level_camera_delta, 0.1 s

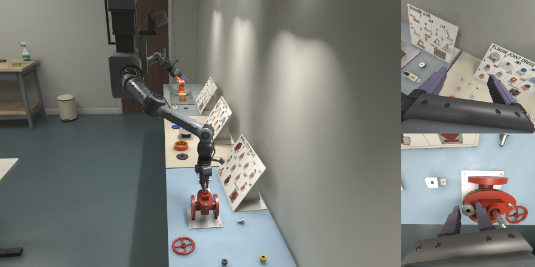R 42 888 1307, 0 100 -1, 32 -1 -95, 36. L -125 647 2506, 69 64 34, 45 0 -89, 94. Base. Camera 1856, 1 42 91, 100 -3 0

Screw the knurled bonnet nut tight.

R500500500501447500500 L500500500 B500500500
